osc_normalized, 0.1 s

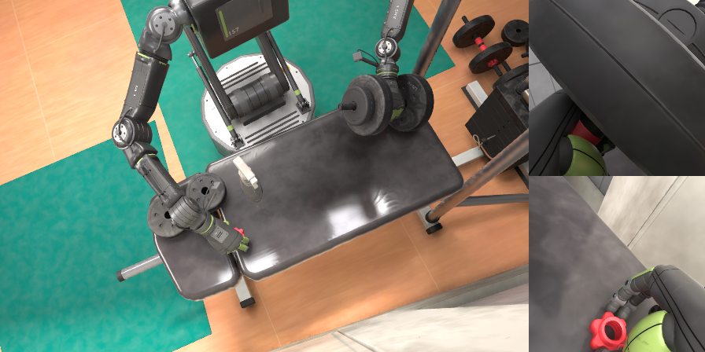R 596 -323 18, -6 16 -99, 93 36 0, 37, tips 15 18 125, 24 70 126, 6 70 126, -10 40 66, -21 39 60. L 520 191 90, 42 -57 -71, -82 11 -57, 20, tips 8 -3 125, 21 -38 69, 6 -39 69, -9 -27 67, -20 -30 66. Base. Camera 892 -251 1268, -32 6 -95, 47 88 -10

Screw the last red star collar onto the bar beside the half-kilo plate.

[0.000, 0.000, 0.000, 0.000, 0.000, 0.000, 0.84, 0.009, 0.110, -0.034, -0.006, -0.043, -0.015, 0.000, -0.051, -0.018, 0.001, -0.001, -0.015, -0.003, 0.000, -0.007, 0.000, 0.000, 0.000, 0.000, 0.000, 0.000, 0.60, 0.000, 0.000, 0.000, 0.000, 0.000, 0.000, 0.000, 0.000, 0.000, 0.000, 0.000, 0.000, 0.000, 0.000, 0.000, 0.000, 0.000, 0.000]
